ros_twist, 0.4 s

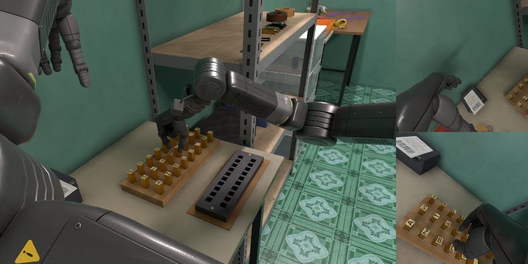R 618 -52 871, -1 -1 -100, 98 22 -1, 10, tips 15 29 124, 15 64 125, 6 44 74, -10 40 66, -21 39 60. L 620 162 1133, 0 0 -100, -100 0 0, 96, tips 15 12 123, 21 -106 124, 4 -106 125, -13 -107 122, -28 -104 102. Base. Camera 139 345 1283, 60 -61 -51, -73 -68 -5

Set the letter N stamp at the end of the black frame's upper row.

right_twist: {linear: {x: 0.100, y: 0.155, z: -0.031}, angular: {x: 0.00, y: 0.00, z: 0.00}}
right_gripper: {position: 0.010}
right_thumb: {thumb_x: 0.000, thumb_y: 0.000, thumb_z: 0.000}
right_index: {index_x: 0.000, index_y: 0.000, index_z: 0.000}
right_middle: {middle_x: 0.000, middle_y: 0.000, middle_z: 0.000}
right_ring: {ring_x: 0.000, ring_y: 0.000, ring_z: 0.000}
right_little: {little_x: 0.000, little_y: 0.000, little_z: 0.000}
left_twist: {linear: {x: 0.000, y: 0.001, z: 0.000}, angular: {x: 0.00, y: 0.00, z: 0.00}}
left_gripper: {position: 0.096}
left_thumb: {thumb_x: 0.000, thumb_y: 0.000, thumb_z: 0.000}
left_index: {index_x: 0.000, index_y: 0.000, index_z: 0.000}
left_middle: {middle_x: 0.000, middle_y: 0.000, middle_z: 0.000}
left_ring: {ring_x: 0.000, ring_y: 0.000, ring_z: 0.000}
left_little: {little_x: 0.000, little_y: 0.000, little_z: 0.000}
cmd_vel: {linear: {x: 0.000, y: 0.000}, angular: {z: 0.000}}
